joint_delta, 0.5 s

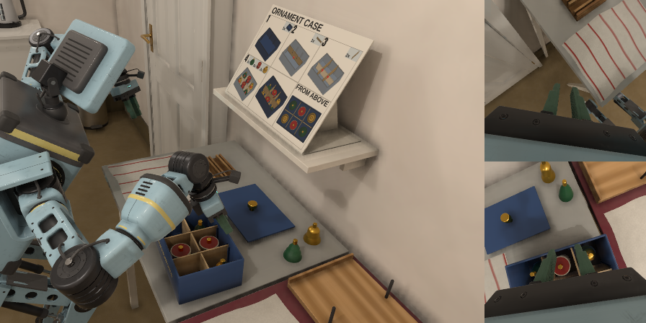R joints 136 84 -74 113 -96 91 -144, 504 -475 918, 45 -8 -89, -15 -99 1, 36. L joints 13 121 45 127 121 -60 6, 450 224 931, 26 -33 -91, -75 -66 3, 22. Torso joints 230. Base. Camera 146 -1172 1587, 42 74 -52, 89 -46 7

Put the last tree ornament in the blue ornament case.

R483331418226382391521500 L501500499500501500499500 B500500500
